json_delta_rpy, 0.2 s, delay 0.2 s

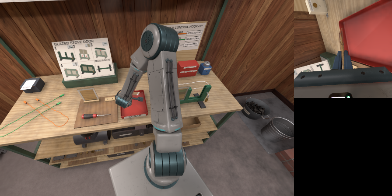R 550 -47 141, 67 -37 -65, -57 31 -76, 5. Base. Head -28 50. Camera -8 114 778, 57 -30 -77, -47 -88 0

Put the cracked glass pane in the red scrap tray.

{"arm": {"position": {"x": 0.2, "y": 0.4, "z": -26.0}, "rotation": {"roll": -0.1, "pitch": -0.3, "yaw": 0.0}, "grip": 0.00}}
